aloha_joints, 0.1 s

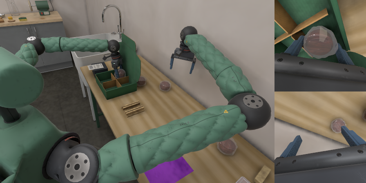R joints 118 53 -103 93 -74 98 -142, 804 -378 225, 0 0 -100, 0 100 0, 110. L joints 102 35 -98 97 102 -78 -16, 813 63 71, 4 -17 -99, 98 21 0, 83. Torso joints 450. Base. Camera -87 -479 702, 73 32 -61, 42 -91 3
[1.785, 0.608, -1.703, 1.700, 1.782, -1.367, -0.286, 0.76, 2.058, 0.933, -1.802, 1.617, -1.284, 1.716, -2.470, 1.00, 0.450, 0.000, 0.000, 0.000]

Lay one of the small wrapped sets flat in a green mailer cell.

[1.765, 0.610, -1.716, 1.709, 1.760, -1.343, -0.282, 0.70, 2.058, 0.934, -1.802, 1.618, -1.284, 1.716, -2.470, 1.00, 0.450, 0.000, 0.000, 0.000]
